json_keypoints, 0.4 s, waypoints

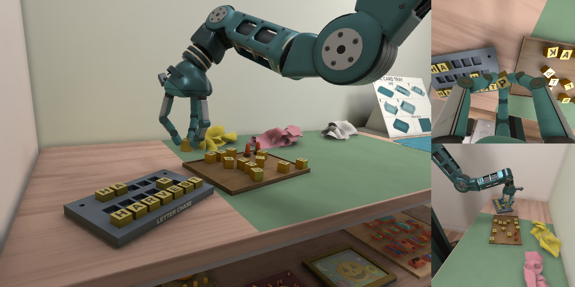R 535 35 100, 0 0 -100, -52 -85 0, 21, tips 0 -20 153, 15 8 152, -17 10 153. Camera 109 419 248, 64 -72 -26, -73 -68 6
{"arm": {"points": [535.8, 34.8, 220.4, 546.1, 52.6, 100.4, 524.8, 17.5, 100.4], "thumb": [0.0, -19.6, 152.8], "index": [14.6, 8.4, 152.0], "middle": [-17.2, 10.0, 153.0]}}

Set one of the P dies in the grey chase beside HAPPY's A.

{"arm": {"points": [542.0, 133.4, 210.2, 551.9, 142.6, 90.2, 533.0, 124.7, 90.1], "thumb": [0.0, -10.2, 148.9], "index": [5.5, 3.2, 147.2], "middle": [-5.2, 1.0, 146.0]}}
